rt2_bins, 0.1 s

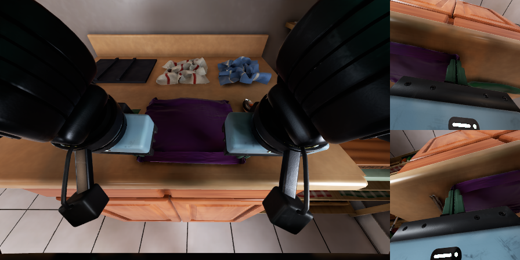R 377 -98 929, 32 0 -95, 1 100 0, 2. L 384 119 924, 33 1 -94, 3 100 3, 2. Base. Head 0 49. Camera 236 0 1158, 66 0 -75, 0 -100 0

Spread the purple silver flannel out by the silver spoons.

0 128 128 128 128 129 128 255 128 128 128 128 128 128 255 128 128 128 128 128
